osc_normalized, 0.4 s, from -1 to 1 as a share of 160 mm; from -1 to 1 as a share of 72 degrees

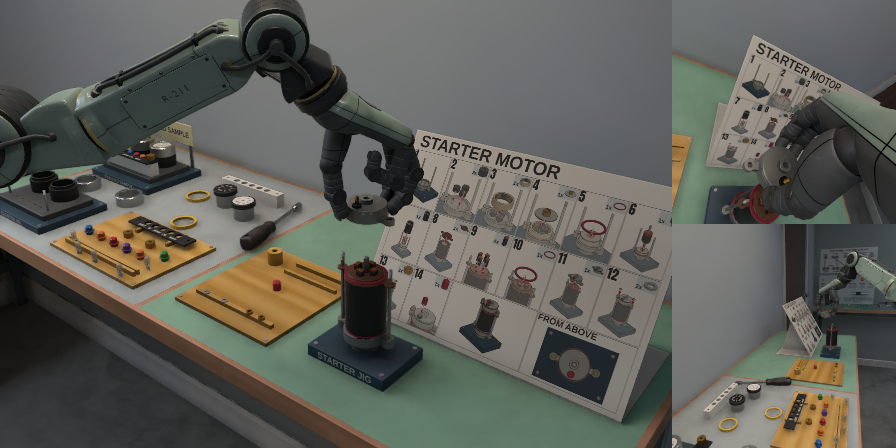R 708 145 220, -1 0 -100, 87 49 0, 48, tips 20 22 149, 31 89 150, 8 89 150, -14 51 68. Base. Camera 764 -689 580, -10 90 -42, 99 11 -1

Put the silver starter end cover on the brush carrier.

[0.023, -0.190, -0.268, 0.002, -0.004, 0.033, 0.42, 0.000, 0.000, 0.000, 0.000, 0.000, 0.000, 0.000, 0.000, 0.000, 0.000, 0.000, 0.000, 0.000, 0.000, 0.000]
